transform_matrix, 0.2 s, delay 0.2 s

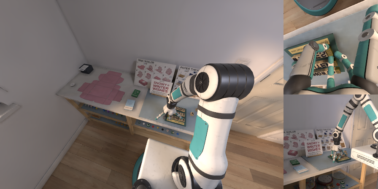R 453 98 41, 0 -9 -100, 96 29 -3, 25, tips 0 -21 146, 110 -36 132, 11 15 146, -13 18 147, -108 -35 133. Base. Camera 15 210 827, 59 19 -78, 30 -95 0
matrix: -0.293 0.956 -0.001 0.453 0.953 0.292 -0.086 0.098 -0.082 -0.026 -0.996 0.041; gripper: 0.025; thumb: 0.000 -0.021 0.146; index: 0.110 -0.036 0.132; middle: 0.011 0.015 0.146; ring: -0.013 0.018 0.147; little: -0.108 -0.035 0.133
base: 0.000 0.000 0.000

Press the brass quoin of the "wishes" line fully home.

matrix: -0.293 0.956 0.000 0.452 0.953 0.292 -0.087 0.098 -0.083 -0.025 -0.996 0.043; gripper: 0.010; thumb: 0.000 -0.017 0.145; index: 0.107 -0.034 0.134; middle: 0.010 0.014 0.145; ring: -0.011 0.015 0.145
